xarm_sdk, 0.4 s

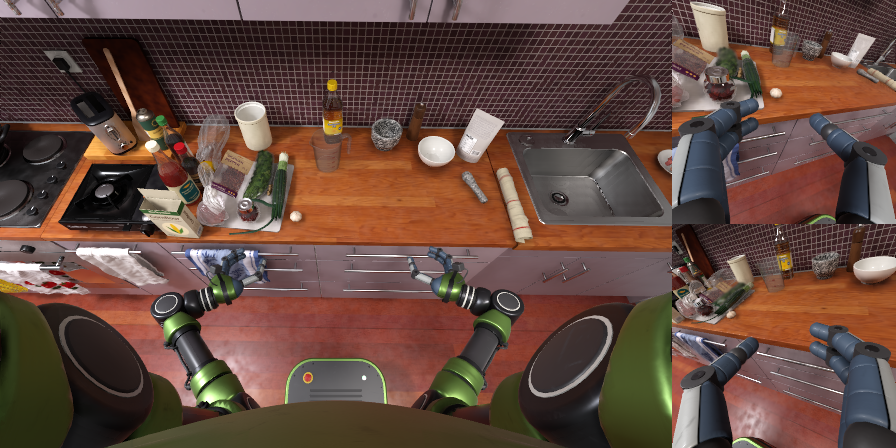R 432 -246 1052, 86 41 -31, 38 -91 -14, 56, tips 0 -37 145, 12 36 146, -12 36 146. L 428 250 1046, 86 -40 -31, -38 -92 14, 56, tips 0 37 145, 12 -36 147, -12 -36 146. Base. Head 0 60. Camera 94 7 1829, 50 0 -87, 0 -100 0
right.set_servo_cartesian([431.5, -246.2, 1052.0, -156.7, -70.0, 0.8])
right.set_gripper_position(380)
right.move_thumb(0.0, -37.3, 145.1)
right.move_index(11.5, 36.1, 146.3)
right.move_middle(-11.5, 36.2, 146.4)
left.set_servo_cartesian([428.0, 249.7, 1046.0, 156.2, -70.4, 0.1])
left.set_gripper_position(379)
left.move_thumb(0.0, 37.5, 145.2)
left.move_index(11.5, -35.7, 146.6)
left.move_middle(-11.5, -36.1, 146.2)
base.move(0.0, 0.0, 0.0)
head.move(0.0, 60.1)

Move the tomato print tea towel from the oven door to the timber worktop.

right.set_servo_cartesian([433.6, -249.9, 1050.2, -156.2, -69.9, 0.4])
right.set_gripper_position(386)
right.move_thumb(0.0, -37.5, 145.1)
right.move_index(11.5, 36.3, 146.3)
right.move_middle(-11.5, 36.9, 145.9)
left.set_servo_cartesian([430.0, 246.1, 1046.0, 156.7, -70.3, -0.3])
left.set_gripper_position(382)
left.move_thumb(0.0, 38.0, 145.2)
left.move_index(11.5, -36.3, 146.7)
left.move_middle(-11.5, -36.4, 146.3)
base.move(-5.3, 11.7, 0.0)
